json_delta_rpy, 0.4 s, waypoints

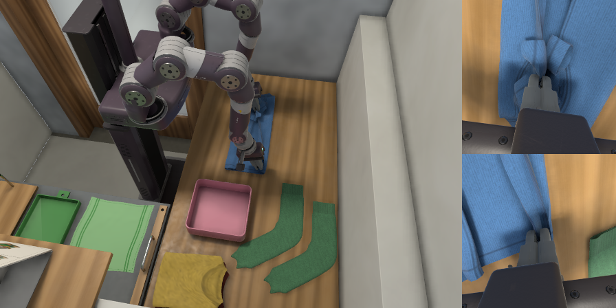R 440 -154 834, 37 3 -93, 93 1 37, 5. L 392 140 842, 36 -5 -93, -93 -1 -36, 3. Base. Camera 464 -864 1957, -10 55 -83, 98 17 -1

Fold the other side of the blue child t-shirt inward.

{"right": {"position": {"x": -3.0, "y": 0.1, "z": 1.2}, "rotation": {"roll": -1.6, "pitch": 14.5, "yaw": -0.2}, "grip": 0.19}, "left": {"position": {"x": -5.6, "y": -1.2, "z": -0.1}, "rotation": {"roll": 2.1, "pitch": 15.2, "yaw": 0.3}, "grip": 0.24}, "base": {"forward": 0.1, "left": 0.0, "turn_left": 0.0}}
